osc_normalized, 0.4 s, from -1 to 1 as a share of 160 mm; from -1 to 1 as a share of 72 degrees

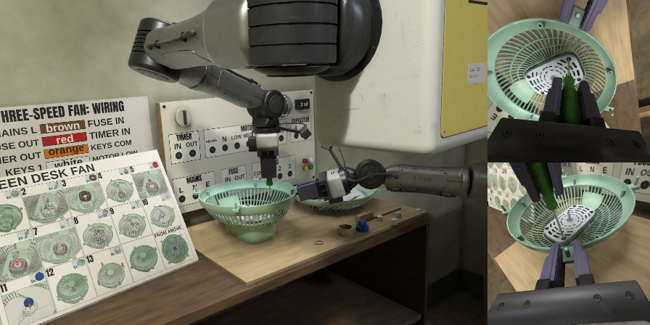R 405 -156 133, 74 62 -26, 64 -76 0, 16. L 458 -87 192, 0 0 -100, -76 65 0, 21. Base. Camera -314 591 431, 77 -60 -20, -62 -78 -6

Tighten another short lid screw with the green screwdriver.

[0.000, 0.000, 0.000, 0.000, 0.000, 0.000, 0.81, 0.001, -0.003, 0.069, -0.001, 0.006, 0.273, 0.71, 0.000, 0.000, 0.000]
